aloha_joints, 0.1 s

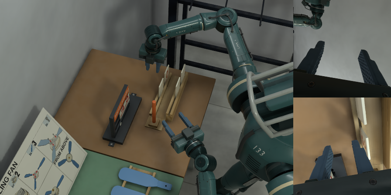R joints 4 107 -7 96 -73 85 124, 366 -528 952, 1 0 -100, -86 51 0, 34. L joints 71 23 -68 127 -151 34 -130, 371 -143 1105, 32 -95 -1, 95 32 -1, 60. Torso joints 314. Base. Camera 648 827 2571, -11 -59 -80, -98 20 -1
[1.234, 0.408, -1.194, 2.211, -2.639, 0.597, -2.274, 0.55, 0.064, 1.870, -0.124, 1.667, -1.276, 1.481, 2.158, 0.31, 0.314, 0.000, 0.000, 0.000]

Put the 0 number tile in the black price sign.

[1.237, 0.406, -1.193, 2.211, -2.638, 0.601, -2.273, 0.55, 0.319, 1.957, -0.438, 1.720, -1.225, 1.426, 2.085, 0.31, 0.314, 0.000, 0.000, 0.000]
